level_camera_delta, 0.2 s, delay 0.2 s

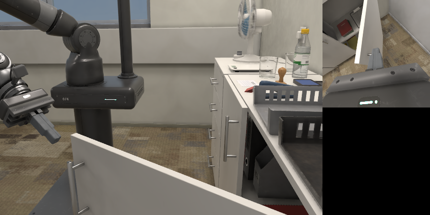R -246 249 592, 69 64 -33, -44 1 -90, 0. Camera 1069, -1 30 95, 100 2 0

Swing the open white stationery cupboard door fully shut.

R500508502499496500501
